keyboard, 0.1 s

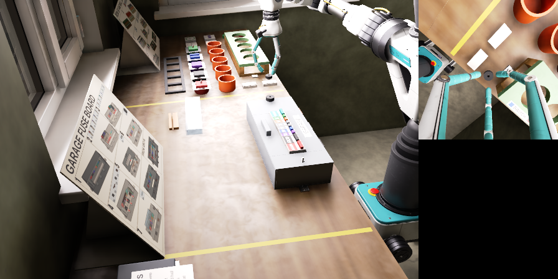R 204 626 1408, 0 100 0, -37 0 93, 43, tips 0 -28 199, 24 14 199, -24 14 199. Base. Camera 666, -3 56 83, 100 6 0

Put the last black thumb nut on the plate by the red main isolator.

> a1 f7 s1 q1
